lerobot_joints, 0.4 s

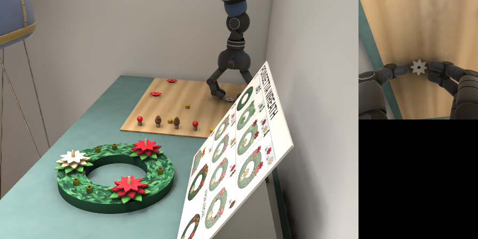R joints 93 1 -118 67 -66 13 -7, 872 110 18, -1 0 -100, -97 25 0, 43, tips 0 -33 159, 15 32 160, -15 32 160. Torso joints 760. Base. Camera 798 -1172 476, -7 92 -40, 99 10 3
{"j1.pos": 93.4, "j2.pos": 1.0, "j3.pos": -117.7, "j4.pos": 67.3, "j5.pos": -65.6, "j6.pos": 13.4, "j7.pos": -7.2, "grip.pos": 28, "thumb_x.pos": 0.0, "thumb_y.pos": -33.3, "thumb_z.pos": 158.6, "index_x.pos": 15.2, "index_y.pos": 32.2, "index_z.pos": 159.9, "middle_x.pos": -15.2, "middle_y.pos": 32.2, "middle_z.pos": 159.9, "t1.pos": 759.8, "forward.pos": 0.0, "left.pos": 0.0, "turn_left.pos": 0.0}

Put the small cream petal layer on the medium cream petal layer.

{"j1.pos": 92.8, "j2.pos": 0.6, "j3.pos": -118.4, "j4.pos": 66.6, "j5.pos": -64.9, "j6.pos": 13.3, "j7.pos": -7.5, "grip.pos": 28, "thumb_x.pos": 0.0, "thumb_y.pos": -33.6, "thumb_z.pos": 159.1, "index_x.pos": 15.2, "index_y.pos": 32.4, "index_z.pos": 160.6, "middle_x.pos": -15.2, "middle_y.pos": 32.3, "middle_z.pos": 160.2, "t1.pos": 760.7, "forward.pos": 0.0, "left.pos": 0.0, "turn_left.pos": 0.0}
